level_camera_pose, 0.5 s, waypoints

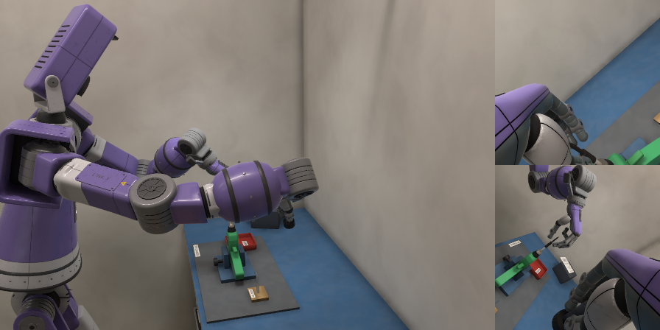R 79 456 1057, 18 91 38, -33 -31 89, 5, tips 15 36 125, 24 56 125, 6 57 126, -10 43 57. L -78 537 1349, 0 100 -1, -100 0 -2, 18, tips 15 -30 125, 24 -63 125, 6 -63 125, -10 -40 66. Base. Camera 771, -1 29 96, 100 4 0
R520614514518591538467469589005t500500500i500500500m500500500r500500500 L481634587500600499400500498018t500500500i500500500m500500500r500500500 B500500500

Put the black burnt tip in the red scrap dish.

R520614514518591538467469589000t499508498i499498499m500495498 L481638587500600499400500498018t500498500i500501500m500501500
